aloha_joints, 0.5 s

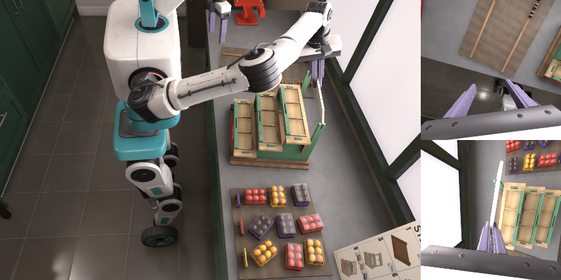R joints 119 15 -110 68 -75 82 -29, 608 -105 1126, 29 -5 -96, -93 21 -29, 4. L joints 91 82 -77 127 99 -101 66, 330 350 1029, 0 0 -100, 34 -94 0, 86. Torso joints 397. Base. Camera 117 -841 1816, 11 60 -79, 99 -13 4
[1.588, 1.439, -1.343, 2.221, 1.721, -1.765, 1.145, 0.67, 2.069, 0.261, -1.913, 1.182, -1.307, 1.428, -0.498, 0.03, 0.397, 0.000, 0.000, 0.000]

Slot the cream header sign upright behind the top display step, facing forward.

[1.588, 1.437, -1.343, 2.223, 1.719, -1.766, 1.147, 0.67, 2.066, 0.266, -1.918, 1.188, -1.327, 1.412, -0.527, 0.00, 0.397, 0.000, 0.000, 0.000]
